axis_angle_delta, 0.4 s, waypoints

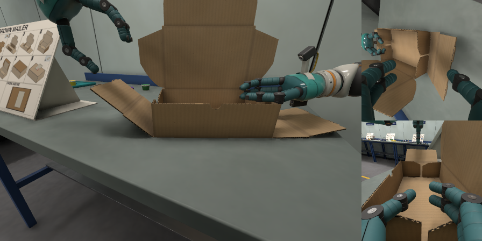R 553 -132 78, -3 99 -15, 100 4 9, 20, tips 0 -18 145, 12 19 146, -12 18 146. L 524 180 169, 3 -62 -78, -5 78 -62, 79, tips 0 49 146, 12 -48 147, -12 -48 147. Base. Head 4 22. Camera 194 7 152, 93 6 -38, 6 -100 0

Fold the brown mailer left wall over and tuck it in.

right position: -0.1 -0.2 -1.7; rotation: 0.46 0.89 -0.02 1.7; gripper: 2.3; thumb: 0.0 -0.2 0.1; index: 0.0 0.0 0.0; middle: 0.0 0.1 0.1
left position: 0.2 -0.7 -3.8; rotation: -1.00 -0.05 0.02 15.7; gripper: 9.9; thumb: 0.0 1.0 0.0; index: 0.0 -0.9 0.0; middle: 0.0 -0.9 0.0
base: 0.0 0.0 0.0
head: -0.1 -0.1
